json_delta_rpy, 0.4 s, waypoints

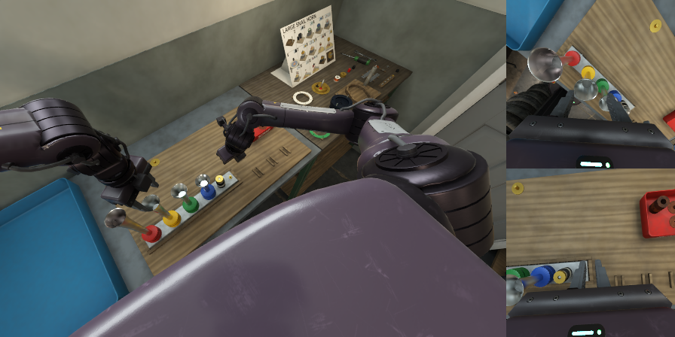R 495 -186 142, 37 5 -93, 14 -99 0, 16. L 435 96 258, 0 0 -100, 73 -69 0, 61. Camera 111 -37 752, 41 -28 -87, -55 -83 0

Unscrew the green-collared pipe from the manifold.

{"right": {"position": {"x": 0.9, "y": -1.2, "z": -0.7}, "rotation": {"roll": 0.1, "pitch": 0.0, "yaw": 0.0}}, "left": {"position": {"x": 10.1, "y": -57.2, "z": 3.1}, "rotation": {"roll": 0.0, "pitch": 0.0, "yaw": -16.0}}}
